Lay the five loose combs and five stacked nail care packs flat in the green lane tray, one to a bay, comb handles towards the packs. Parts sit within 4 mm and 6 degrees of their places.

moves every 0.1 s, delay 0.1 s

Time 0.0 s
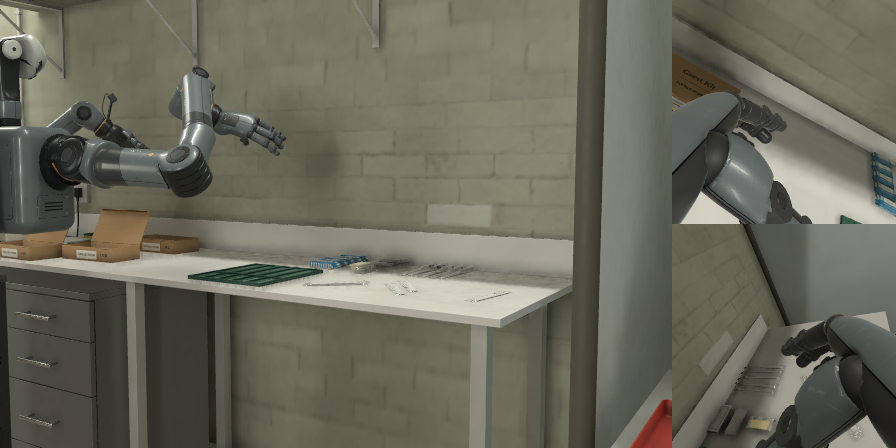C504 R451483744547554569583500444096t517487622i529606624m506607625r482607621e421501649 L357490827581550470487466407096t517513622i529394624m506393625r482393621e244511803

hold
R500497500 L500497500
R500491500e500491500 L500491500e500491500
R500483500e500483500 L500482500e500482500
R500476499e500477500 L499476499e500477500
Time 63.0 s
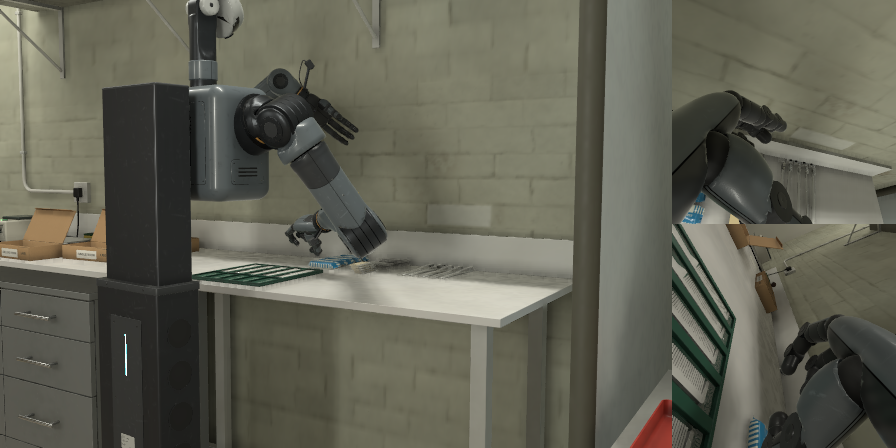C504 R482557784503576565426458553021t517520607i526572609m506544575r487540567e514535657 L507470786572550451465466413096t517513622i529394623m506393625r482393621e392491790

R559498502481503495500
R555499502478503498500
R547500501478502500500
R540500501481501502500
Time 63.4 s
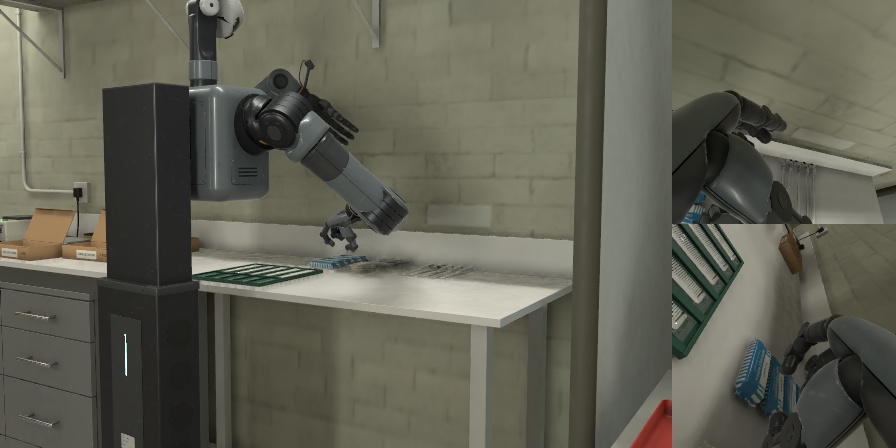C504 R506557784510591541426479564021t517520607i526572609m506544575r487540567e526523664 L507470786572550451465466413096t517513622i529394623m506393625r482393621e392491790

R530500501486500503500
R521501500490500502500
R511501500
hold
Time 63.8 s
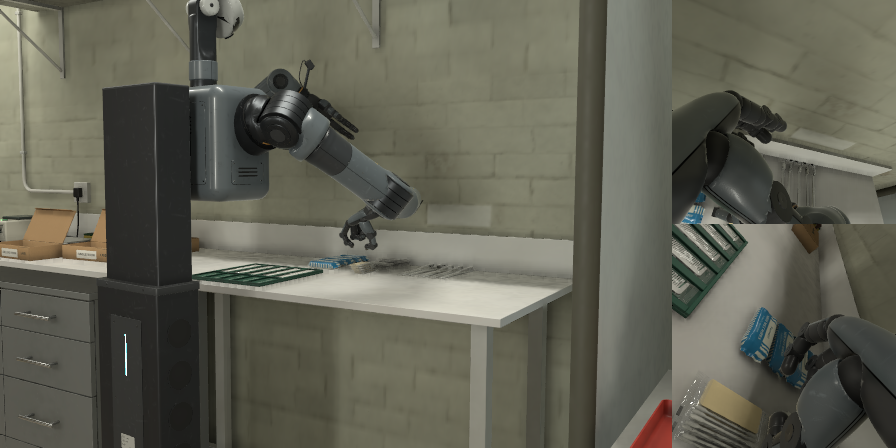C504 R518558784507597523427489567021t517520607i526572609m506544575r487540567e529515673 L507470786572550451465466413096t517513622i529394623m506393625r482393621e392491790

R500500500500500500500
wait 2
R500503498498500501500
R499506497496500501500
R498508496494500502500
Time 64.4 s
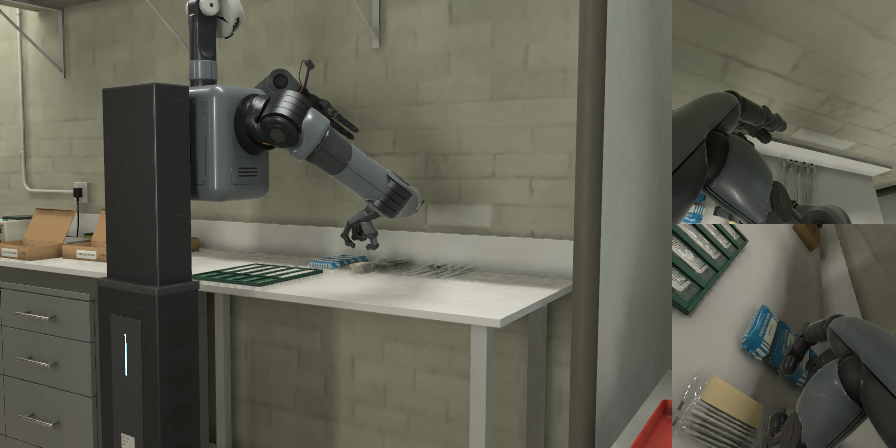C504 R518559783506597522427490567021t517520607i526572609m506544575r487540567e529515674 L507470786572550451465466413096t517513622i529394623m506393625r482393621e392491790

R498509495492500503500
R498510494490500504500
R498511494488500504500
R499512495489500503500
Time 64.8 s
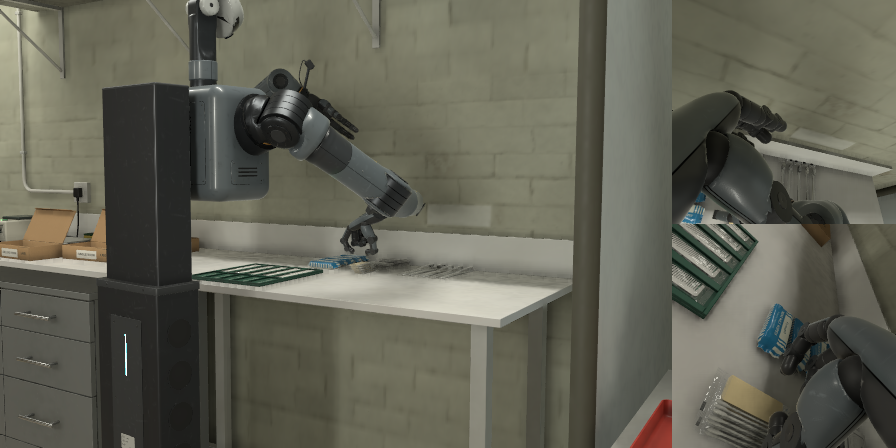C504 R517563780501600508427495568021t517520607i526572609m506544575r487540567e528513678 L507470786572550451465466413096t517513622i529394623m506393625r482393621e392491790

R499511496491501503500
R499510498495501502500
R499509499498500501500
R500506499
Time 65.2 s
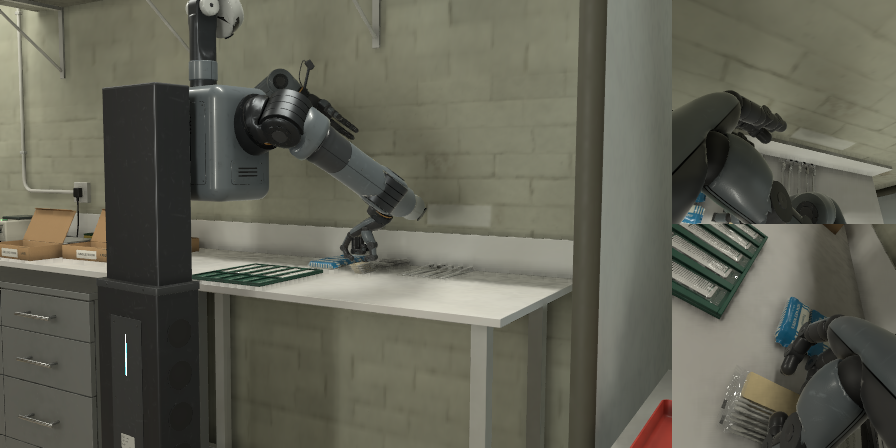C504 R517568779498600497428500569021t517520607i526572609m506544575r487540567e527513681 L507470786572550451465466413096t517513622i529394623m506393625r482393621e392491790

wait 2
Rt500499501
R500500500
R501499501
R502497501
